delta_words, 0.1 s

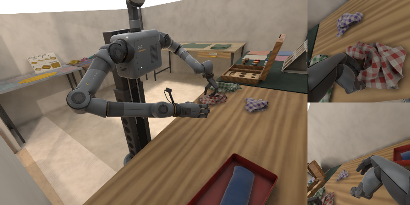R 189 403 675, 57 34 75, 80 -1 -60, 49, tips 17 14 123, 27 80 124, 6 80 124, -16 81 121. L 371 556 1082, -35 93 13, -87 -37 33, 29, tips 17 -24 124, 26 -69 125, 6 -70 124, -15 -70 121. Base. Camera 1379, -5 47 88, 99 11 0

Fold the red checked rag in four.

R right 0 open 1t500500500i500500500m500500500r500500500 L right 1 down 3 away 4 tipnear 3 cw 4 tipright 7 open 2t500500500i500496500m500500500r500500500 B500500500
